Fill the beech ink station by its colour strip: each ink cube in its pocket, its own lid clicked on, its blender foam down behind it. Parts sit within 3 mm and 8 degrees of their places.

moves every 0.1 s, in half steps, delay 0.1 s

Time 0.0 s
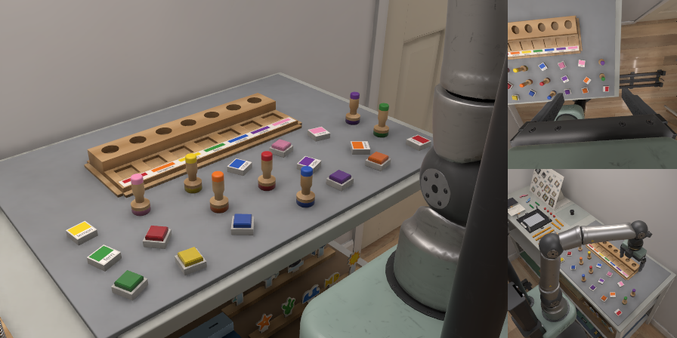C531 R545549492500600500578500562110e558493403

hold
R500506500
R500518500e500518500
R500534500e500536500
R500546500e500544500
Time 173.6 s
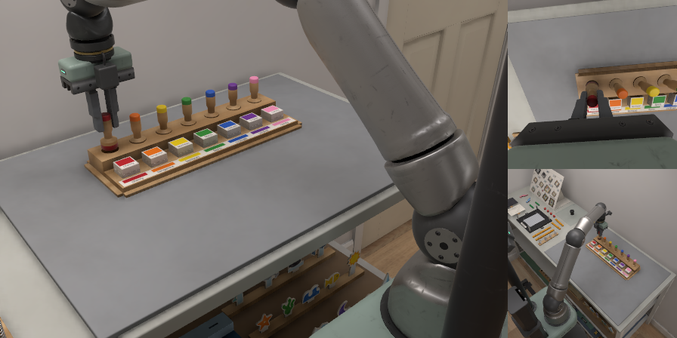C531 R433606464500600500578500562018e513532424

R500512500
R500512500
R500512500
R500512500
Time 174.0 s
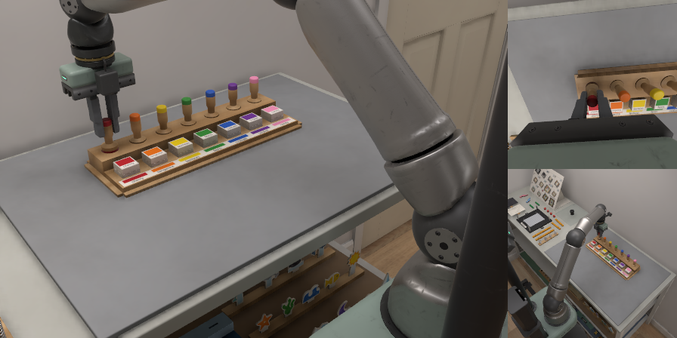C531 R433609464500600500578500562018e512533425

R500508500
R500504500
hold
hold
R500500500500500500515
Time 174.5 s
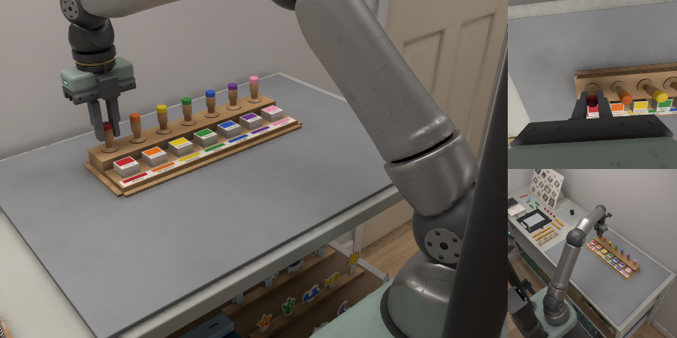C531 R433611464500600500578500562018e512533425

hold
hold
hold
hold
R500488500
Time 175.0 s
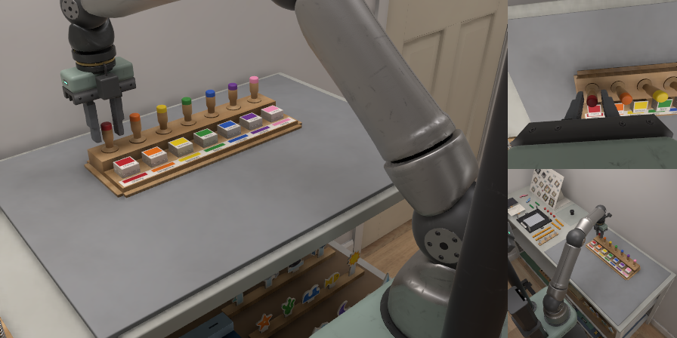C531 R433611464500600500578500562033e512533425

R500472500
R500452500
R500434500500500500540
R504414495500500500540
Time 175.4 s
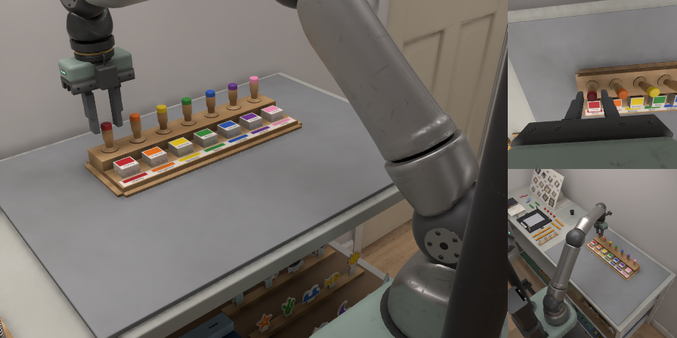C531 R433605465500600500578500562033e513532424

R508400490500500500540
R512402485500500500518
R515412482
R517428478
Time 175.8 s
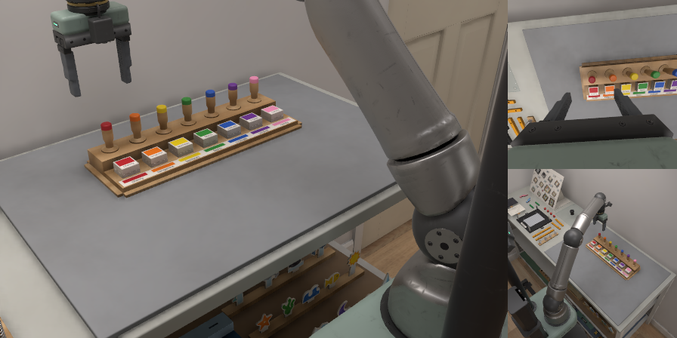C531 R435584463500600500578500562081e515529421

R517446478
R513464483
R508480490
R504492495
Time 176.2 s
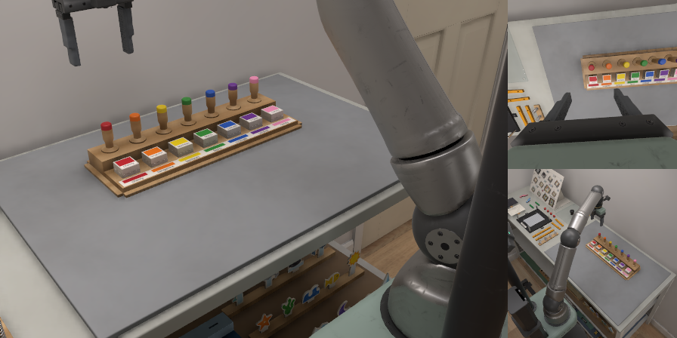C531 R438572458500600500578500562081e518526418

hold
hold
hold
hold
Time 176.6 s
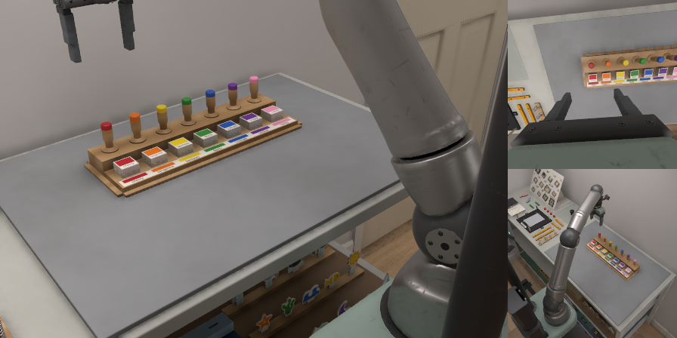C531 R439571458500600500578500562081e519526418

hold
hold
hold
hold
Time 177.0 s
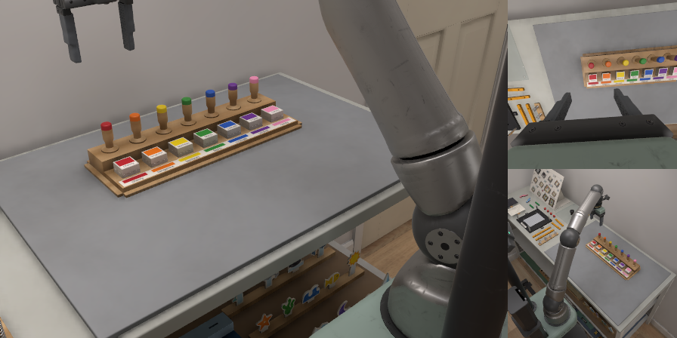C531 R439571458500600500578500562081e519526418

hold
hold
hold
hold
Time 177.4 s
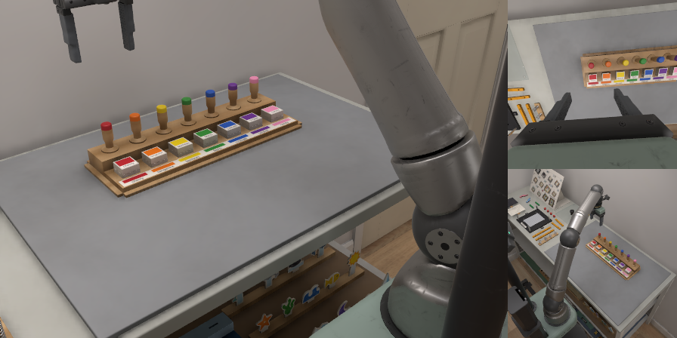C531 R439571458500600500578500562081e519526418

done
